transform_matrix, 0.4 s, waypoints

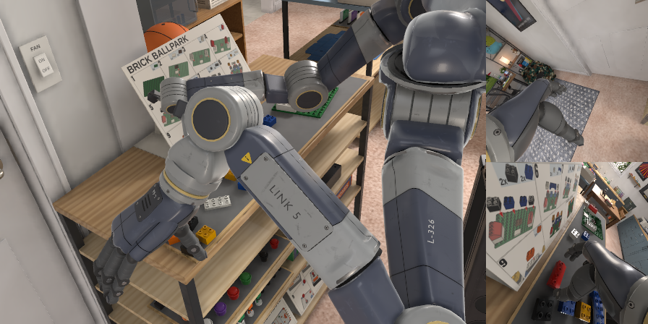R 571 -192 56, 0 -1 -100, -29 -96 1, 72, tips 15 3 124, 24 90 125, 6 90 125, -10 40 66, -21 39 59. L 402 411 296, 0 0 -100, -82 -57 0, 96, tips 15 12 123, 21 -106 124, 4 -106 125, -13 -107 122, -28 -104 102. Base. Camera 144 747 755, 27 -75 -60, -96 -28 -9
right matrix: 0.957 -0.289 0.002 0.571 -0.289 -0.957 -0.006 -0.192 0.003 0.005 -1.000 0.056; gripper: 0.072; thumb: 0.015 0.003 0.124; index: 0.024 0.090 0.125; middle: 0.006 0.090 0.125; ring: -0.010 0.040 0.066; little: -0.021 0.039 0.059
left matrix: 0.565 -0.825 0.003 0.402 -0.825 -0.565 -0.001 0.411 0.003 -0.002 -1.000 0.296; gripper: 0.096; thumb: 0.015 0.012 0.123; index: 0.021 -0.106 0.124; middle: 0.004 -0.106 0.125; ring: -0.013 -0.107 0.122; little: -0.028 -0.104 0.102
base: 0.000 0.000 0.000

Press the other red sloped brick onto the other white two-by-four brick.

right matrix: 0.960 -0.280 0.008 0.570 -0.280 -0.960 -0.006 -0.191 0.009 0.004 -1.000 0.025; index: 0.023 0.091 0.126; ring: -0.010 0.041 0.066; little: -0.021 0.040 0.059
left matrix: 0.565 -0.825 0.002 0.402 -0.825 -0.565 0.000 0.411 0.002 -0.002 -1.000 0.296
